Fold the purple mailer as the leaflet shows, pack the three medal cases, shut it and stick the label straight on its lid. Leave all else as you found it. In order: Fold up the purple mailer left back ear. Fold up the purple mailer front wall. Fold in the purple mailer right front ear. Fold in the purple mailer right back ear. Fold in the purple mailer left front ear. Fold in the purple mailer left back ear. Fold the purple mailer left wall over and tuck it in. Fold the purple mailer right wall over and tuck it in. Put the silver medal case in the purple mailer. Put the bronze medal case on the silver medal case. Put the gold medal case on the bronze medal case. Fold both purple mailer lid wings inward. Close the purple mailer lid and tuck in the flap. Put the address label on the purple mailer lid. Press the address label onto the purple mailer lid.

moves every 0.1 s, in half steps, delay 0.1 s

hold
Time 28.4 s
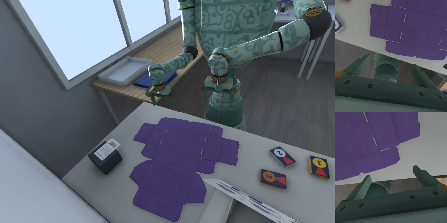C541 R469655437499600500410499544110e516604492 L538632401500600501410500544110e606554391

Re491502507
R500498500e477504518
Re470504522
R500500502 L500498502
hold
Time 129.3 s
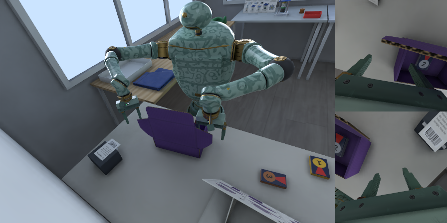C541 R429654410506598480404500471060e404589490 L527656373500600500409500540099e596593395

L594494448500498498505
L594498446
L592502444
L588510440
L580520437
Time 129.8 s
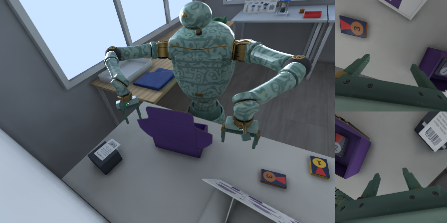C541 R429653410506598480404500471060e404589490 L553655357500600501408500540109e613596398

L577528435
L575532431
L573532431
L567530436
L541520461
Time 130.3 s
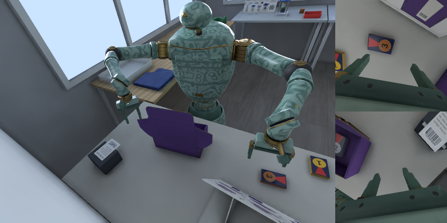C541 R429653410506598480404500471060e405589490 L574663338500600501408499540109e614603398

L511506487
hold
hold
hold
hold
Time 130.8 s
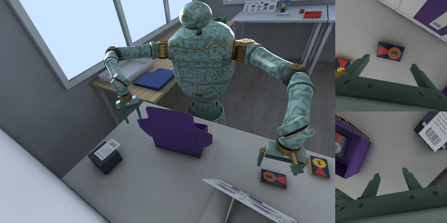C541 R429653410506598480404500471060e404589490 L579666333500600501408500540109e612605397

L500520496
L501542492e484514495
L501552492500502500500
L500550494
L500552498
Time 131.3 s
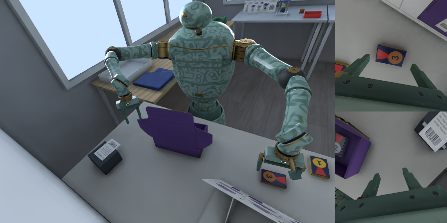C541 R429654410506598480404500471060e404589489 L579673331500600501408500540109e609608397

L500546500
L500528500
hold
R500498502
L500498502500500500465
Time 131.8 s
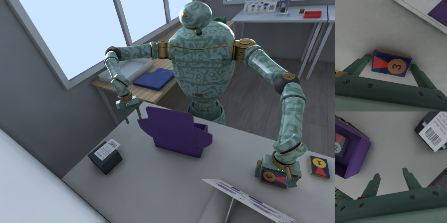C541 R429654410506598480404500471060e404589490 L579683331500600501409500540109e607613396

hold
hold
hold
L500490500
L500452500
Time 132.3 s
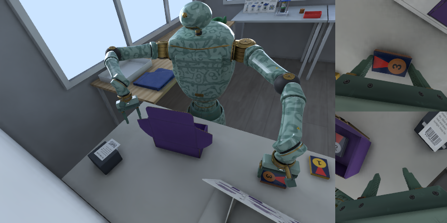C541 R429653410506598480404500471060e404589490 L579683331500600501409500541089e607613396

L500418502
L502436504
L502478502
hold
hold
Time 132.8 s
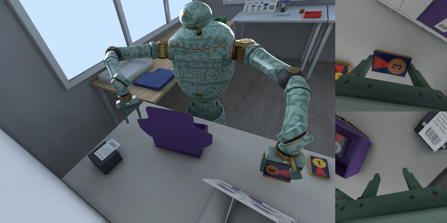C541 R429653410506598480404500471060e404589490 L579671331500600501409500540089e609607397

hold
hold
L500496502
hold
hold
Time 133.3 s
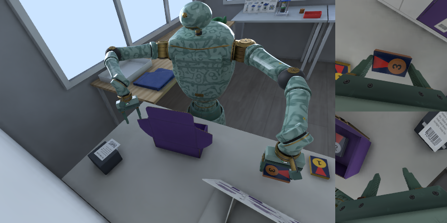C541 R429653410506598480404500471060e404589490 L579671331500600501409500541089e609607397

hold
L472486534
L441474566e537474513
L435468578e531470512
L434470580e518474507
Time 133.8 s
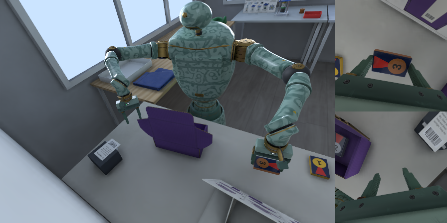C541 R429653410506598480404500471060e404589490 L571667340501600500409501541089e614605398

L432472580
L433470578
L431470577
L431470577
L431472575
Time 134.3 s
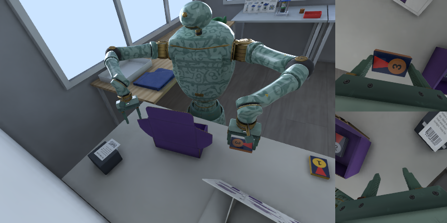C541 R429653410506598480404500471060e405589490 L553660362501600500409501541089e615598399

L427472573
L419480567
L412490556
L405496546
L401500539500500502500
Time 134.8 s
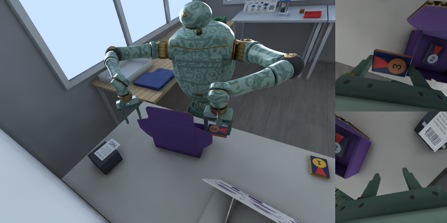C541 R429653410506598480404500471060e405589490 L531655380501600500409501541089e603592396

L399504537
L401504535
L401504535
L403508533
L412524528
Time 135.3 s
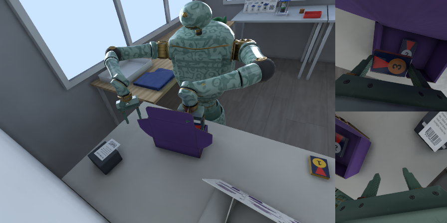C541 R429653410506598480404500471060e405589490 L503657390501600501409501540089e577591395

L426544521
L457570507
L486588497
L498568494
L500534498
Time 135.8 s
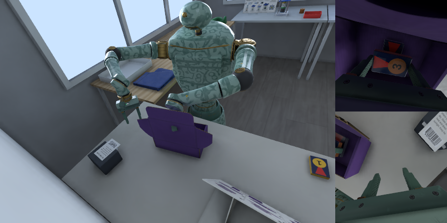C541 R429654410506598480404500471060e405589490 L490674393501600501409500540089e561602399

L502520500
L502518500
L502510500
L502502500
hold
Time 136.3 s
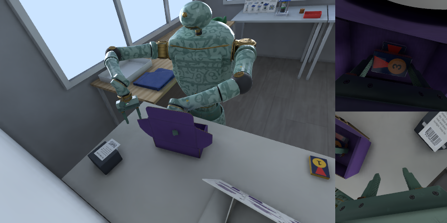C541 R429653411506598480404500471060e405589490 L490678393500600501409500540089e560606399

hold
hold
L500500500
L500502500
hold
L502502500
hold
hold
L502502500500500500519
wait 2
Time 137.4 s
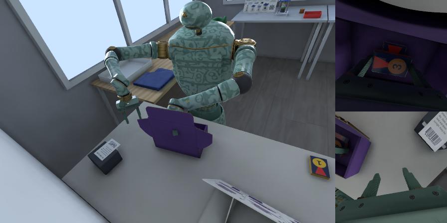C541 R429653411506598480404500471060e405589490 L490679393500600501409500540107e560606399

L500498500
hold
hold
L502474502
L502430506
L510404505500500500494
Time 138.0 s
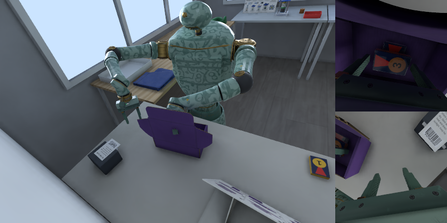C541 R429654410506598480404500471060e405589490 L490674393500600501409500540108e561605399

L526406500
L551426487500500500487
L578458475
L595484466
L601498465502502498500
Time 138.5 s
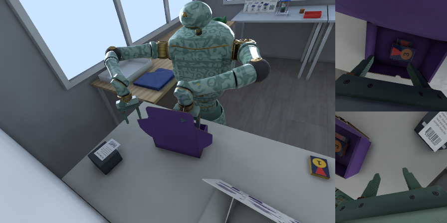C541 R429653410506598480404500471060e405589490 L503656389500600500409500541089e573592396

L603504465
L601508465500502498500
L603510463
L603510465
L601508465
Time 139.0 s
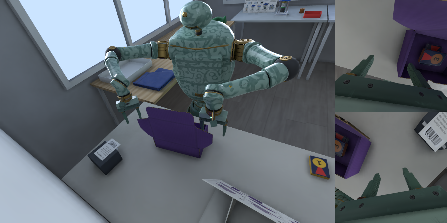C541 R429653410506598480404500471060e405589490 L531657379500600500409500542089e599593395

L601508465500502500500
L599508465
L599508465
L601508465500500498500
L599506465500502498500
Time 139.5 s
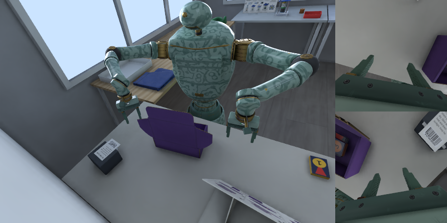C541 R429653410506598480404500471060e405589490 L559660368499600500410499543089e621598401

L599506465
L601508463
L599508465
L599508465
L599508465500502500500
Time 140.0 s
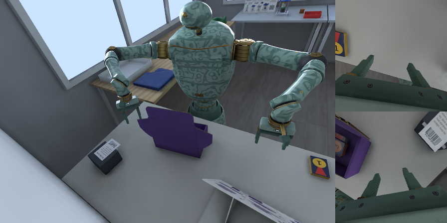C541 R429653410506598480404500471060e405589490 L586662358500600501410500544089e635601409

L599508465
L599506465e515500513
L601506465498500498500
L597506465498502498500
L597508465
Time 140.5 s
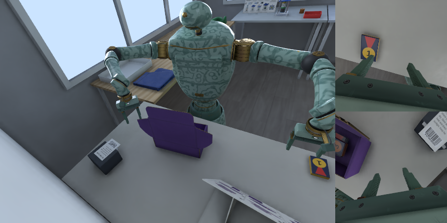C541 R429653410506598480404500471060e405589490 L614665347500600501411499545089e640603414

L576506473
L535502488
L506498496
hold
L498498500
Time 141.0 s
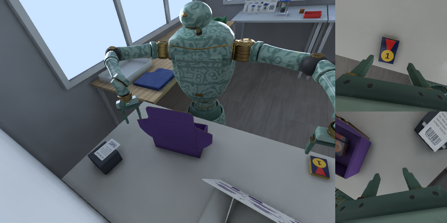C541 R429653411506598480404500471060e405589490 L627666342500600501411500546089e640604413

hold
hold
L498498500
hold
L498498502
hold
